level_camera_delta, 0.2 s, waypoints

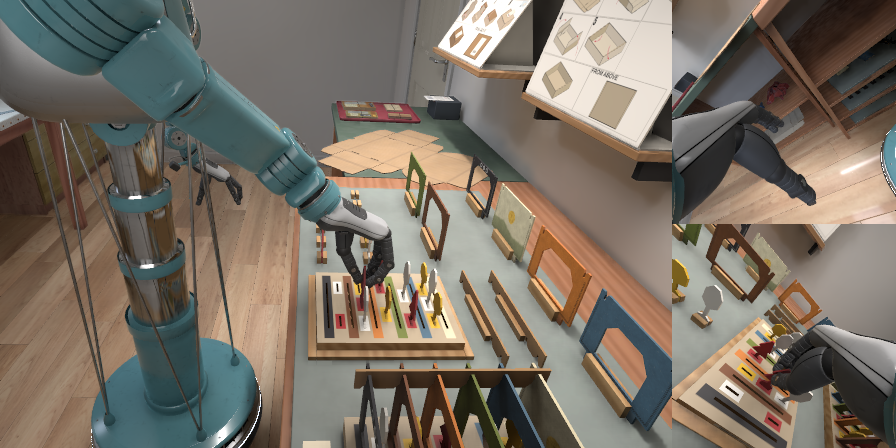R 64 392 541, 10 99 -5, 99 -10 5, 1, tips 15 39 124, 21 54 125, 4 55 125. L -327 599 1178, -1 100 0, -98 -1 -21, 96, tips 15 12 123, 21 -106 124, 4 -106 125. Base. Camera 1317, 3 49 87, 100 -5 0

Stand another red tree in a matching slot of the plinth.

R500503499502500500499t501503499i500497500m501500500 L500500500500500499500 B500500500
